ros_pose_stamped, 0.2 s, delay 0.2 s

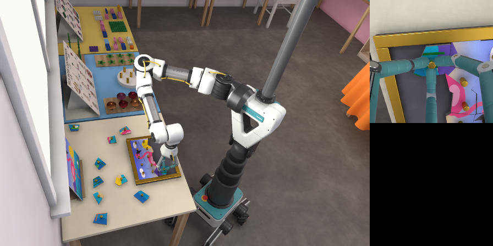R 352 -224 42, 2 -4 -100, 45 -89 5, 7, tips 0 -10 199, 10 5 200, -8 4 199. Base. Camera 1061 311 1328, -58 -39 -72, -67 72 16
pose: {position: {x: 0.3523, y: -0.2238, z: 0.0424}, orientation: {x: 0.973, y: 0.230, z: 0.006, w: 0.022}}
gripper: {position: 0.0073}
thumb: {thumb_x: 0.0000, thumb_y: -0.0101, thumb_z: 0.1986}
index: {index_x: 0.0098, index_y: 0.0054, index_z: 0.1995}
middle: {middle_x: -0.0078, middle_y: 0.0043, middle_z: 0.1992}
base: {forward: 0.0000, left: 0.0000, turn_left: 0.000}

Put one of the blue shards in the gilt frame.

pose: {position: {x: 0.3538, y: -0.2236, z: 0.0336}, orientation: {x: 0.973, y: 0.231, z: 0.006, w: 0.023}}
gripper: {position: 0.0000}
thumb: {thumb_x: 0.0000, thumb_y: -0.0040, thumb_z: 0.1965}
index: {index_x: -0.0012, index_y: -0.0007, index_z: 0.1947}
middle: {middle_x: 0.0033, middle_y: -0.0014, middle_z: 0.1948}
base: {forward: 0.0000, left: 0.0001, turn_left: 0.000}
